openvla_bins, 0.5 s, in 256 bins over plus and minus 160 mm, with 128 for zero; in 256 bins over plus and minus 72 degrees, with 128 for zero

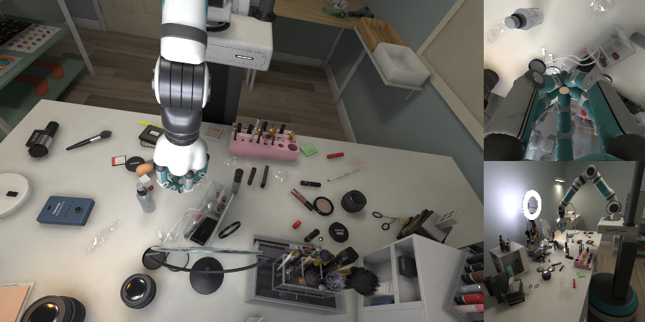R -139 48 509, -21 64 74, 87 47 -16, 9, tips 0 -13 146, 12 -4 147, 7 10 147, -7 10 147, -12 -4 147. Base. Camera 661, 14 -59 -80

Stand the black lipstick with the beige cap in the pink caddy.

213 71 171 133 99 94 0 128 128 128 128 128 128 128 128 128 128 128 128 128 128 128 128 128 128
